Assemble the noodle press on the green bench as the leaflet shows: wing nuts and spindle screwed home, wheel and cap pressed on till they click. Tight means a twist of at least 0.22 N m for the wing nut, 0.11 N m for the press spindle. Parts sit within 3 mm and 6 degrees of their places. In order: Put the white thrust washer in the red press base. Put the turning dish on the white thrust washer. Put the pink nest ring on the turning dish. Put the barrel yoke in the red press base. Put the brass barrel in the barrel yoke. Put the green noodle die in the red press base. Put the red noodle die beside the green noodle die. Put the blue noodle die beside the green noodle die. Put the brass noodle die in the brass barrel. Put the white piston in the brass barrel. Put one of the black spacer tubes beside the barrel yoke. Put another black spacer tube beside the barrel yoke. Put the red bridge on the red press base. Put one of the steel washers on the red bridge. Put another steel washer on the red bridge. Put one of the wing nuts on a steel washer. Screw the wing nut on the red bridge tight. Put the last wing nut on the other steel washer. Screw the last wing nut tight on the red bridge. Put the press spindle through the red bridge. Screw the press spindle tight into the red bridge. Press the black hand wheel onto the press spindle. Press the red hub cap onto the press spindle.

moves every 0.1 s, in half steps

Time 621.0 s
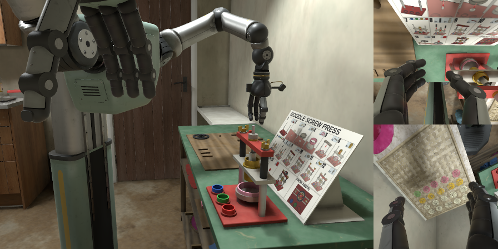C512 R475504323499600501534499594126t500425645i523574647m500574647r477574647e413423365 L569550512500600499503499400042t500530645i523471647m500471646r477471646e536453575

L539538611503458500500e479552566
L535536606503458500500
L529530588502462499500
L518520564502472499500
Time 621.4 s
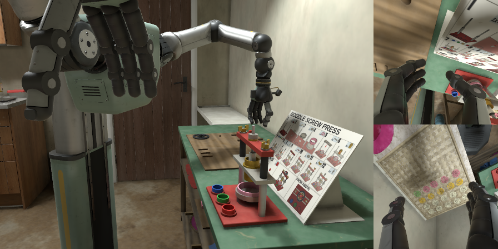C512 R476504324499600501534500594126t500425645i523574647m500574647r477574647e413423365 L578558537500600499536499407042t500530645i523471647m500471646r477471646e531463588

L510512537502484499500
L504502515
L500498503
hold
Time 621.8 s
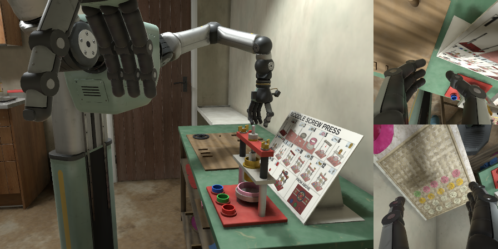C512 R475504323499600501534500594126t500425645i523574647m500574647r477574647e413423365 L579559540500600500540500408042t500530645i523471647m500471646r477471646e530465591

hold
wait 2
L499498498
hold
hold
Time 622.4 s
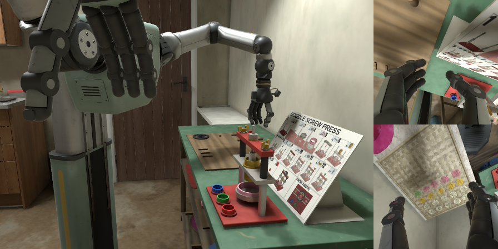C512 R476504323499600501534500594126t500425645i523574647m500574647r477574647e413423365 L579559540500600500540500408042t500530645i523471647m500471646r477471646e530465590

hold
B499500505
B495498518
B490496535
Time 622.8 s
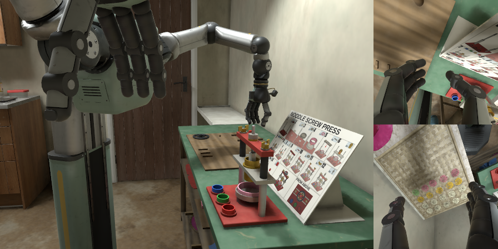C512 R480504325499600501530500595126t500425645i523574647m500574647r477574647e415423365 L576560545500600500543500410042t500530645i523471647m500471646r477471646e527465592

B486495550
B484494558
B484493558
B486494551
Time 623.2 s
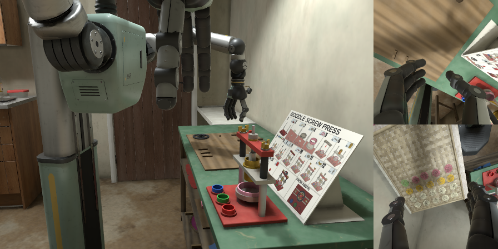C512 R498504335499600500513500599126t500425645i523574647m500574647r477574647e427423363 L555559568500600500558500419042t500530645i523471647m500471646r477471646e500465606

B490496538
L502500496500498500500 B495498521
hold
L500498500500500500500
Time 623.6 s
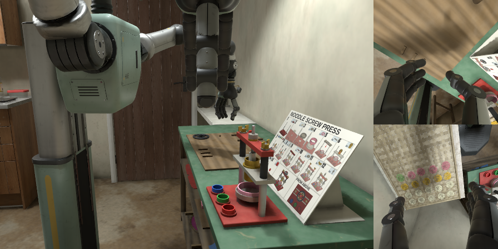C512 R505504339499600500508500600126t500425645i523574647m500574647r477574647e434423363 L548559574500600500563499422042t500530645i523471647m500471646r477471646e488465610

L498498501
hold
hold
hold
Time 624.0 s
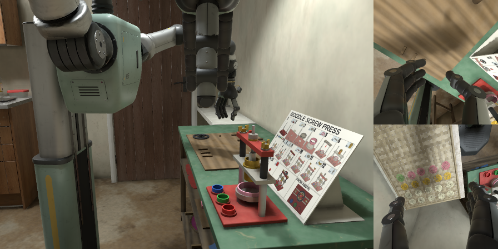C512 R504504339499600500508500600126t500425645i523574647m500574647r477574647e433423363 L548559574500600500563499422042t500530645i523471647m500471646r477471646e488465611

hold
hold
Lt500501500i500499500m500499500r500499500
Lt500508502i500486503m500492502r500489502
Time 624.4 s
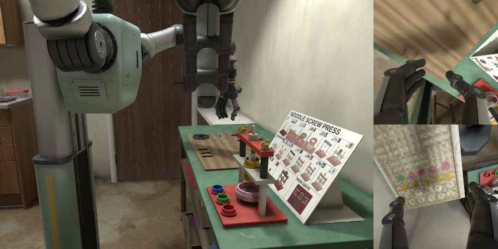C512 R505504338499600500508500600126t500425645i523574647m500574647r477574647e433423363 L549559574500600500563500422042t500530645i523471647m500471646r477471646e488465610

Lt500523505i500463501m500477504r500465502
Lt500534503i500445493m500466502r500448495
Lt500537498i500443482m500464498r500442482
Lt500525496i500466485r500459481
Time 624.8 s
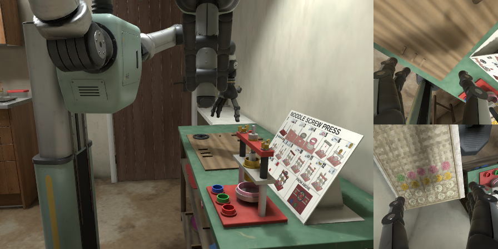C512 R504504338499600500508500600126t500425645i523574647m500574647r477574647e433423363 L548559574500600500563499422104t500560649i523418643m500438650r477421644e488465611

Lt500516496i500486492r500480488
Lt500509497i500491493r500491493
Lt500505498
L496500505t500500499m500501499
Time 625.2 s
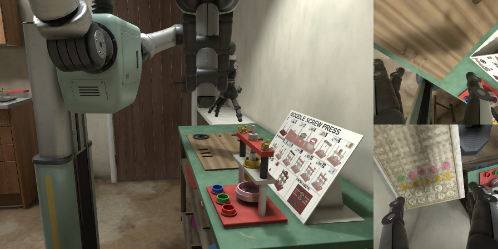C512 R505504338499600500508500600126t500425645i523574647m500574647r477574647e433423363 L548559574500600500563500422126t500575645i523399630m500427647r477399630e488465611

L494504519t500495500i500498498m500505500
L492510536t500492500m500508500r500499499
L489516558500496500500t500490500m500510500
L485524576500490500500t500490499m500510499
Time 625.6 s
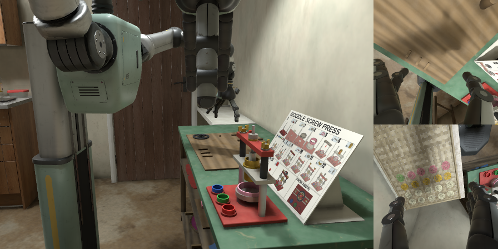C512 R505504338499600500508500600126t500425645i523574647m500574647r477574647e433423363 L547562584500600500564500423111t500565645i523400631m500437647r477398629e485468614

L482528586500484500500t500492499m500510499e463540528
L483528590500480500500t500493500m500510500
L481528592503474500500t500494500m500511500
L481530592503468500500t500494500m500511500e470536517
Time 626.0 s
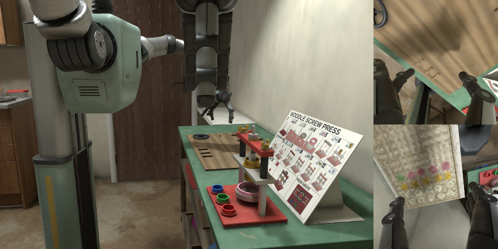C512 R504504339499600500508500600126t500425645i523574647m500574647r477574647e433423363 L544569604500600500577500436090t500557645i523400631m500450647r477398629e476476619

L480530590502464499500t500492500m500512500
L479532591500462500500t500492500m500511500
L479530591500462500500t500491500m500512500
L477532590502460499500t500491500m500512500e483524508
